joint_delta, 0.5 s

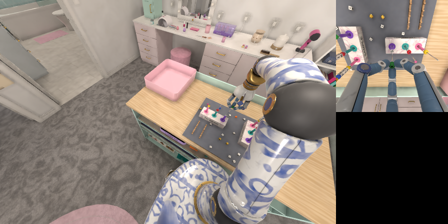R joints -26 24 -19 92 8 66 -54, 524 91 209, 0 0 -100, 52 85 0, 11, tips 0 -14 147, 12 7 147, -11 7 147. Torso joints 503. Base. Camera -1 190 716, 47 31 -83, 55 -83 0

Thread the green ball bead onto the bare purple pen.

R501497502522504472496489t500505498i493496497m506497497 B500500500
